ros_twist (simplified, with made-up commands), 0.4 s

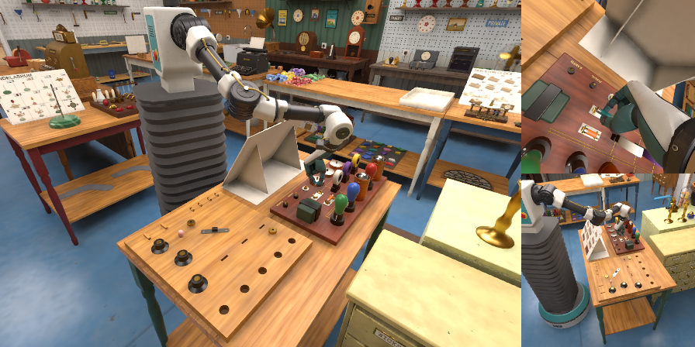R 277 -621 72, 10 -30 -95, -32 89 -31, 0, tips 16 36 124, 16 58 125, 7 45 63, -10 43 56, -22 42 51. Base. Camera -324 -1220 597, 44 74 -51, 86 -50 1

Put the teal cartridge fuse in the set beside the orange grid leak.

twist: {linear: {x: 0.020, y: 0.010, z: -0.068}, angular: {x: 0.02, y: -0.01, z: 0.00}}
gripper: {position: 0.000}
thumb: {thumb_x: 0.000, thumb_y: 0.000, thumb_z: 0.000}
index: {index_x: 0.000, index_y: 0.000, index_z: 0.000}
middle: {middle_x: 0.000, middle_y: 0.000, middle_z: 0.000}
ring: {ring_x: 0.000, ring_y: 0.000, ring_z: 0.000}
little: {little_x: 0.000, little_y: 0.000, little_z: 0.000}
cmd_vel: {linear: {x: 0.000, y: 0.000}, angular: {z: 0.000}}
